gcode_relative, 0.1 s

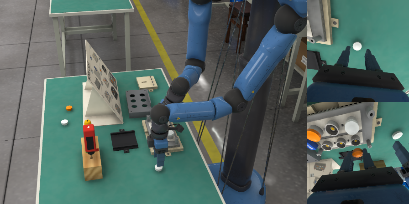R 431 -104 95, 36 -21 -91, 50 86 0, 31. L 537 20 62, 0 0 -100, 51 86 0, 46. Base. Camera 1314 828 1089, -56 -61 -56, -74 67 1

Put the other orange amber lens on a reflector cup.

T1 G91 G1 X-3.0 Y1.3 Z-1.0 A0.0 B-0.7 C0.0 S27.8
